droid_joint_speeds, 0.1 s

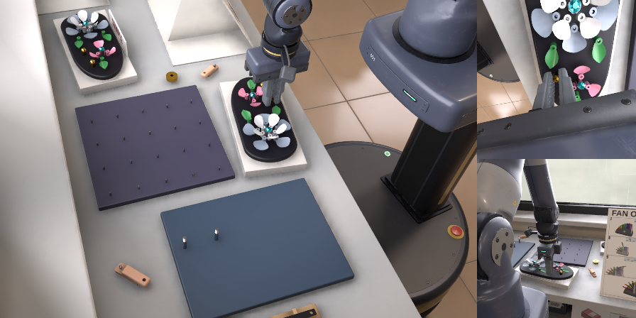R joints 11 45 113 0 22 84, 387 -62 49, 0 0 -100, 100 -8 0, 10. Torso joints 540. Base. Camera 863 580 815, -35 -53 -77, -88 47 7

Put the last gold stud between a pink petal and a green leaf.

[0.00, 0.01, 0.00, 0.00, -0.01, 0.00, 0.77, 0.000, 0.000, 0.000, 0.00]
